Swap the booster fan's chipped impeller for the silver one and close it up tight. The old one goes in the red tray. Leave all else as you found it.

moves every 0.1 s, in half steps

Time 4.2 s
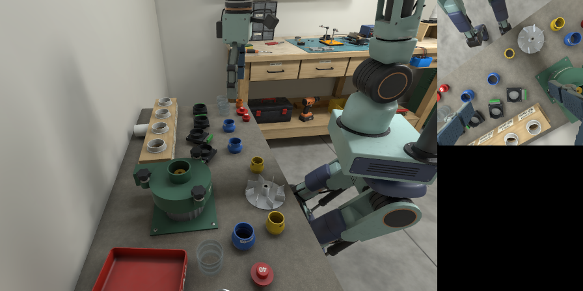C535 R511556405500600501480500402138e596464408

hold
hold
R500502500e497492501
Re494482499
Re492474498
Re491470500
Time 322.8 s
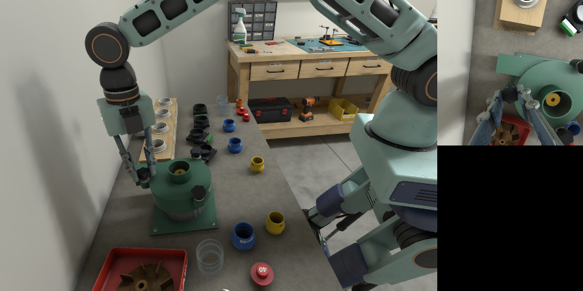C535 R452588356499600500590501544028e533487375

R503506499499610497500
R503506499500610496500
R503506499500608496500
R503506499500610496500
R504506500500610496500
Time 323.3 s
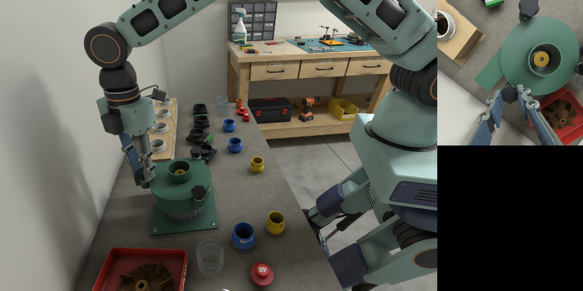C535 R452588356499600500585501447028e534486368

R504506500498610495500
R504506500497610496500
R504506500497608496500
R503506499497610496500
R503506499497610496500
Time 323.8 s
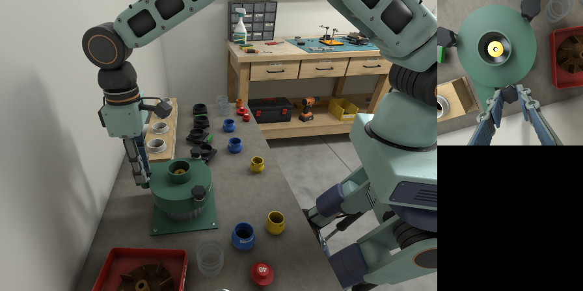C535 R452587356499600501498501400028e535486361

R504506500497610496500
R504506500496608498500
R504506500496608498500
R504506500496610498500
R503506499498610499500
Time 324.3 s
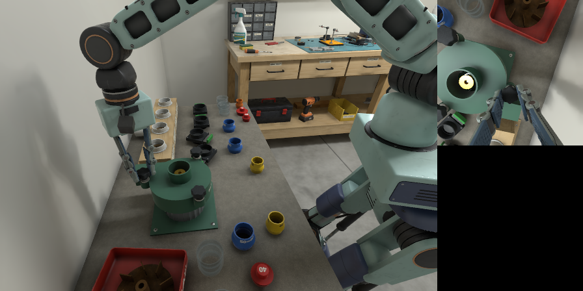C535 R452587356500600500414500449028e535487354

R503506499498610499500
R503506499500610500500
R503506499501610498500
R503506499501608498500
R503506499501610498500
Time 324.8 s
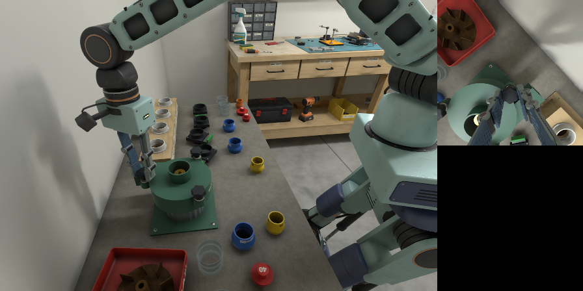C535 R452587356499600500412499548028e535489348

R503506499499610497500
R503506499499610497500
R503506499499610497500
R503504499499602497500
R503498499499564497500e498514481
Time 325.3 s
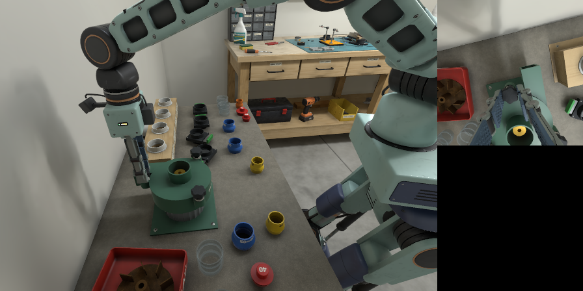C535 R452587356499600500493499600028e536491342

R503492499499524497500
hold
hold
R502492501498500499511
hold
